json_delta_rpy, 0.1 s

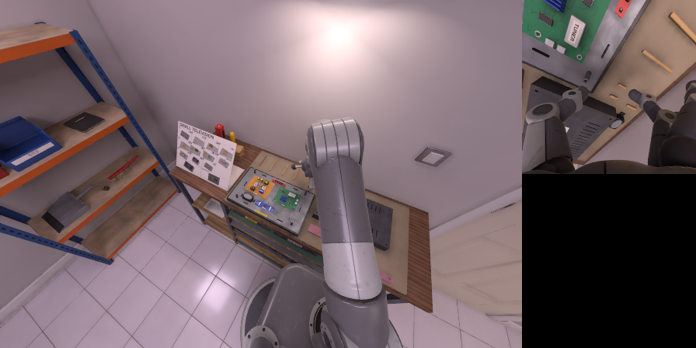R 630 225 958, 7 -7 -100, 89 46 3, 71, tips 0 -49 176, 30 124 157, 0 46 178, -30 124 157. Base. Head 28 52. Camera 6 192 1743, 54 29 -79, 47 -88 0

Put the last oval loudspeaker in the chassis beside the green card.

{"arm": {"position": {"x": 11.6, "y": -13.8, "z": -0.4}, "rotation": {"roll": -0.1, "pitch": -0.2, "yaw": 6.6}}}
